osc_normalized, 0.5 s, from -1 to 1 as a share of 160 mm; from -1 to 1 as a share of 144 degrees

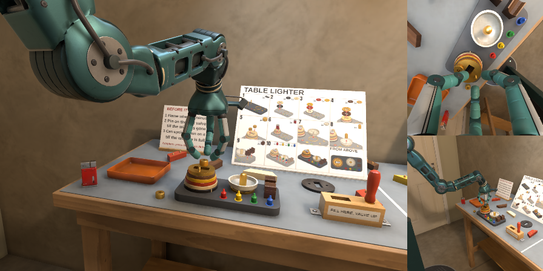R 476 -264 116, -5 1 -100, -98 21 6, 28, tips 0 -23 152, 20 11 153, -19 11 153. Base. Camera -107 -226 300, 97 -5 -24, -4 -100 4

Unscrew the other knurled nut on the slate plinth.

[0.000, -0.001, -0.001, 0.000, 0.000, 0.000, 0.62, 0.000, 0.000, 0.000, 0.000, 0.000, 0.000, 0.000, 0.000, 0.000, 0.204, 0.000, 0.001]
